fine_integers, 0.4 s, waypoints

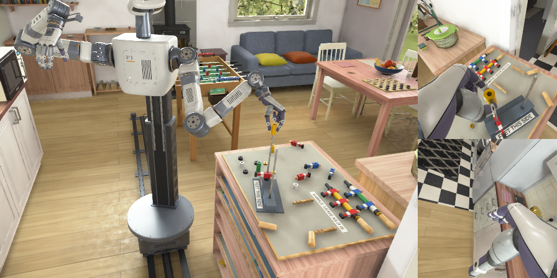R 360 -270 555, 0 0 -100, 100 0 0, 96, tips 15 -12 123, 21 106 124, 4 106 125, -13 107 122, -28 104 102. L 309 655 324, 45 -2 -89, -4 -100 1, 8, tips 16 -31 124, 16 -62 125, 7 -45 64, -10 -42 57, -22 -41 52. Base. Camera 1520 584 932, -86 -15 -49, -18 98 2
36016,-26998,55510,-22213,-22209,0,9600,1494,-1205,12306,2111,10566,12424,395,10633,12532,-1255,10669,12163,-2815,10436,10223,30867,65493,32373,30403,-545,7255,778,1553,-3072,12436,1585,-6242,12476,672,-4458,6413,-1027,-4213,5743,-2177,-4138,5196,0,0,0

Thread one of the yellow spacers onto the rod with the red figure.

35997,-26982,55520,-22211,-22211,-5,9600,1492,-1200,12307,2112,10562,12425,393,10631,12533,-1256,10666,12164,-2816,10434,10224,30837,65449,25553,30260,-1272,7220,0,1653,-3651,12311,1652,-5715,12327,670,-4467,6415,-1057,-4156,5732,-2127,-4097,5216,7,4,1
